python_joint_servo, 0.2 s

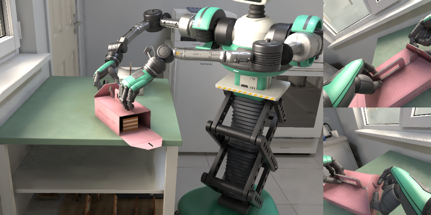R joints 73 97 -80 110 101 -22 40, 509 -377 91, 25 62 -74, 93 -38 0, 10, tips 18 29 106, 18 65 107, 7 43 74, -10 40 66, -21 39 60. L joints 95 -8 -92 61 61 -52 54, 566 -239 88, 0 -18 -98, -89 46 -8, 0, tips 17 -43 124, 20 -56 123, 5 -42 117, -13 -57 121, -28 -55 109. Torso joints 228. Base. Camera 1428 484 506, -78 -52 -36, -57 82 4
right.servo_j([1.273, 1.700, -1.395, 1.926, 1.761, -0.380, 0.705])
right.gripper.move(0.010)
right.move_thumb(0.018, 0.029, 0.106)
right.move_index(0.018, 0.065, 0.107)
right.move_middle(0.007, 0.043, 0.074)
right.move_ring(-0.010, 0.040, 0.066)
right.move_little(-0.021, 0.039, 0.060)
left.servo_j([1.650, -0.139, -1.598, 1.061, 1.072, -0.908, 0.942])
left.gripper.move(0.000)
left.move_thumb(0.017, -0.043, 0.124)
left.move_index(0.020, -0.056, 0.123)
left.move_middle(0.005, -0.042, 0.117)
left.move_ring(-0.013, -0.057, 0.121)
left.move_little(-0.028, -0.055, 0.109)
torso.move(0.228)
base.move(0.000, 0.000, 0.000)

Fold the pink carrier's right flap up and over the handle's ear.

right.servo_j([1.267, 1.682, -1.388, 1.925, 1.719, -0.380, 0.749])
right.move_middle(0.007, 0.044, 0.074)
left.servo_j([1.641, -0.140, -1.597, 1.055, 1.078, -0.900, 0.937])
left.move_thumb(0.014, -0.073, 0.109)
left.move_index(0.020, -0.032, 0.110)
left.move_middle(0.005, -0.041, 0.117)
left.move_ring(-0.014, -0.060, 0.124)
